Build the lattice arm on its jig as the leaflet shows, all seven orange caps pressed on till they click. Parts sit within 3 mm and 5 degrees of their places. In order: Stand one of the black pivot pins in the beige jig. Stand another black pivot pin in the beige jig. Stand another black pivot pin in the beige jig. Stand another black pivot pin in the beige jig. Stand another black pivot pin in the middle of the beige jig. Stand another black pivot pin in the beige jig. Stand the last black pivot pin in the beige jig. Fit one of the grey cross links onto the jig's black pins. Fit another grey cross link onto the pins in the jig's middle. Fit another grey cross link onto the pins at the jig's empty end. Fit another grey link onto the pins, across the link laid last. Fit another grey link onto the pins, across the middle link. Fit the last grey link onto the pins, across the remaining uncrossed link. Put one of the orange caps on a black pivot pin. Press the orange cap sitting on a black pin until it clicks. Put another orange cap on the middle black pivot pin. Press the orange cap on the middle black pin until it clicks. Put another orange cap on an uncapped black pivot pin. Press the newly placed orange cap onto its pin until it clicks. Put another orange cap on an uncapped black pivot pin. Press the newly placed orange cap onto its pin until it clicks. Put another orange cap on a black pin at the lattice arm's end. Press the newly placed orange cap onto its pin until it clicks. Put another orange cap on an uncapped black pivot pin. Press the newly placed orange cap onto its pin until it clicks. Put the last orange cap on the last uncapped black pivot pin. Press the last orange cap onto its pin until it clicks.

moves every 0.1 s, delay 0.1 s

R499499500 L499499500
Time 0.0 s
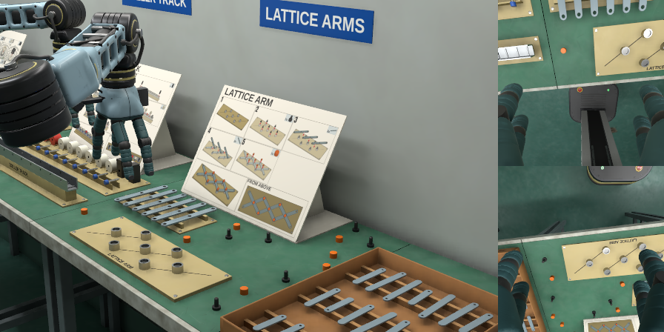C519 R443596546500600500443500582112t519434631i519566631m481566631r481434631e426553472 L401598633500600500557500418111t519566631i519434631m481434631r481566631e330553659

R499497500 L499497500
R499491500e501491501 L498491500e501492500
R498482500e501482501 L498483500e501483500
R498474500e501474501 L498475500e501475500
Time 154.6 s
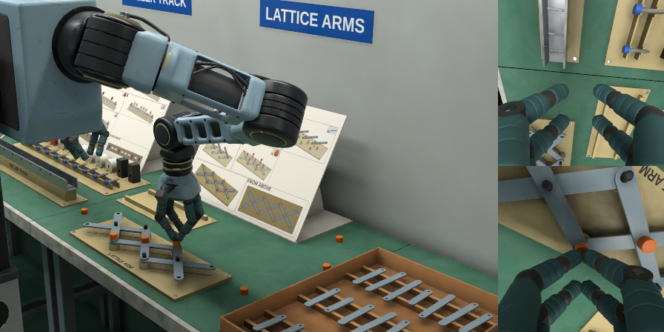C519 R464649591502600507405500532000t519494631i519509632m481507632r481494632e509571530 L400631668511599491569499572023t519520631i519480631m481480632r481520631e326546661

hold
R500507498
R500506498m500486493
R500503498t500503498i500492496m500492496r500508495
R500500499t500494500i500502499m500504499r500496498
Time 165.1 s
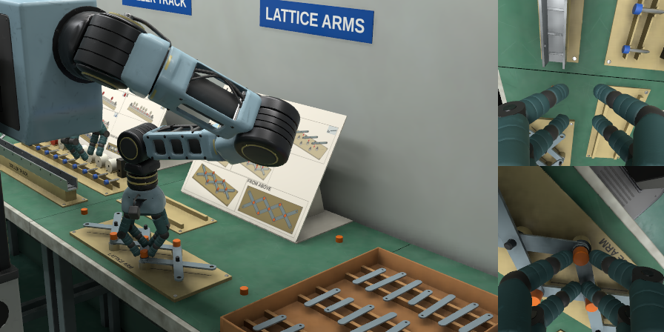C519 R447652578500600507400500507016t519484631i519516631m481508630r481491630e505578529 L400631668510599491569500572023t519520631i519480631m481480632r481520631e326546661

R500493498t500500501i500501500m500507500r500493500
R500490498t500504501i500495500m500497501r500503501
R500491498i500495500m500497501r500503501
Rt500505500m500496501r500504501
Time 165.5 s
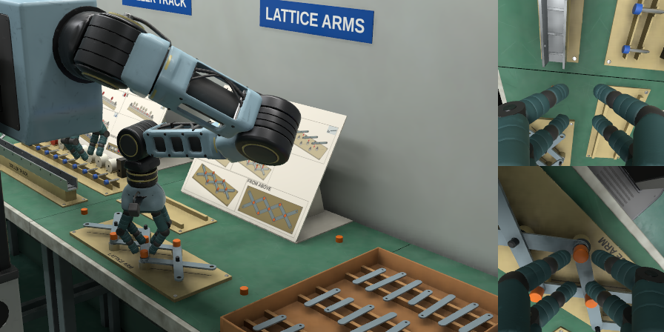C519 R447650578500600507400500507018t519483631i519518631m481512630r481487630e506577528 L400631668510599491569500572023t519520631i519480631m481480632r481520631e326546661

Rt500506500i500495500m500495500r500505500
Rt500506500i500495500m500495500r500505500
Rt500506500i500495500
Rt500506500i500495500
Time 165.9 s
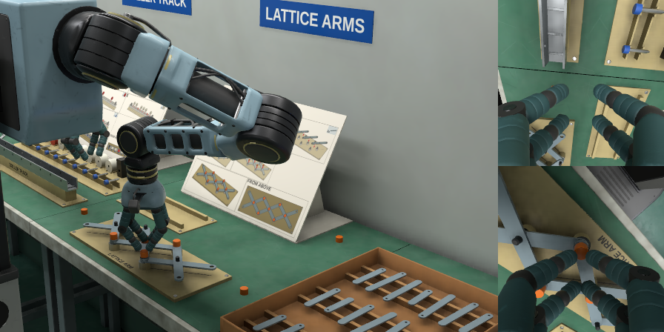C519 R447649578500600507400500507004t519491632i519511631m481507632r481493632e506577528 L400631668510599491569500572023t519520631i519480631m481480632r481520631e326546661

R500502499i500495500
R500504499i500495500
R500506499t500504498i500495498m500492497r500508497
R500507499t500506497i500492496m500488495r500511495
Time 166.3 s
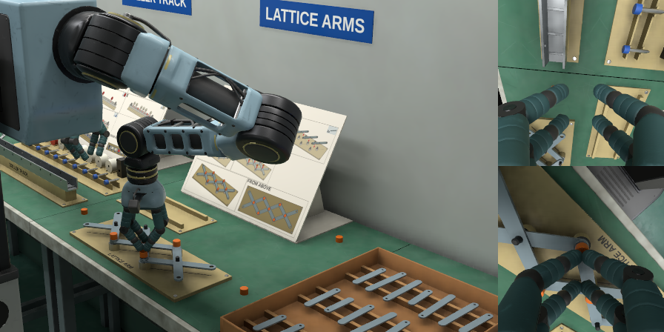C519 R447649578500600507400500507000t519494632i519508632m481507632r481493632e506577528 L400631668511599491569499572023t519520631i519480631m481480632r481520631e326546661

R500508499i500492496m500489495r500511495
R500508499
hold
R500507498
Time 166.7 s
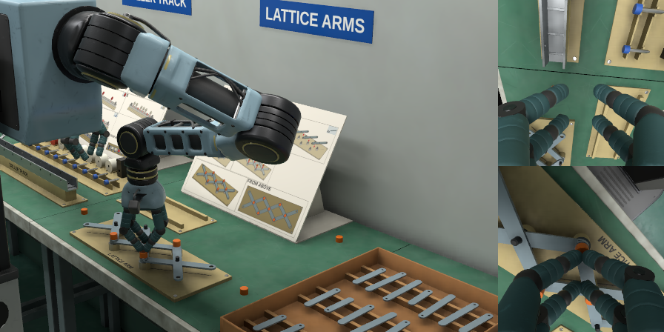C519 R447649578500600506400500507000t519494631i519509631m481505632r481494632e506577529 L400631668510599491569499572023t519520631i519480631m481480632r481520631e326546661

R500504498t500501499i500496498m500496497r500505497
R500501499t500493500i500504500m500506499r500495499
R500500499t500487500i500510500m500513499r500488499
Rt500487501i500511501r500488500
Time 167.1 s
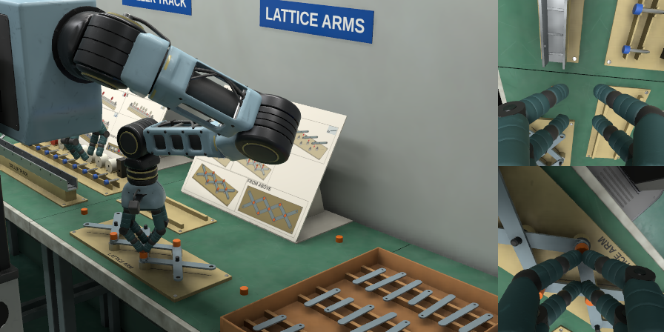C519 R447650578500600506400500507001t519492630i519509630m481508631r481492631e506577529 L400631668510599491569500572023t519520631i519480631m481480632r481520631e326547661

R500499498t500490500i500509501
Rt500497500r500495500
Ri500501500m500502500
R500498499
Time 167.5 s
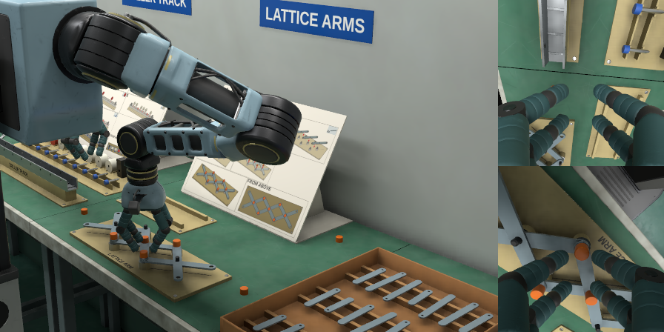C519 R447649578500600506400500507023t519480631i519519631m481518631r481482631e506577528 L400631668511599491569499572023t519520631i519480631m481480632r481520631e326547661

R500490499
R502482498
R516483491
R531490483
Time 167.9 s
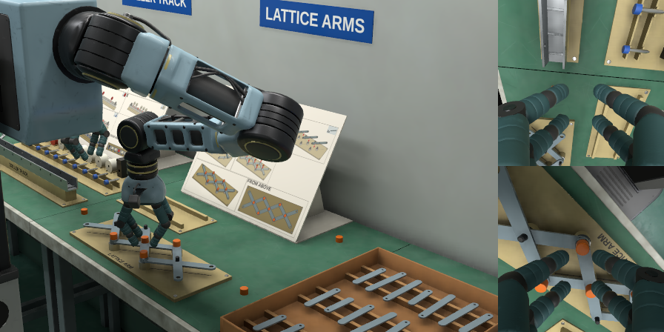C519 R448645578500600507400500507022t519481631i519519631m481519631r481481631e507576528 L400631668510599491569500572023t519520631i519480631m481480632r481520631e326546661

R544499477
R549506474e507474450
R551509473e502475451
R551510473e498476453
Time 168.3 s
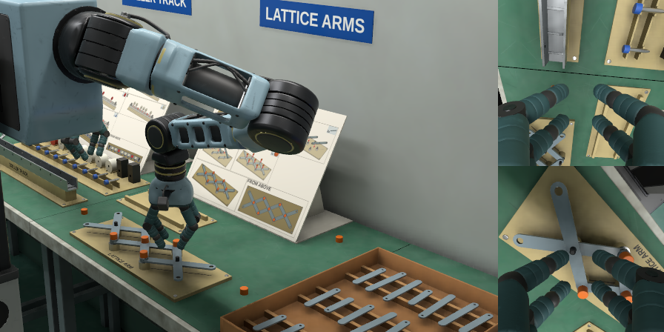C519 R464645571500600507400500507022t519481631i519519631m481519631r481481631e511568513 L401631668511599491569499572023t519520631i519480631m481480632r481520631e326546661

R551510474500500499500
R551510474
R550510474
R548511474
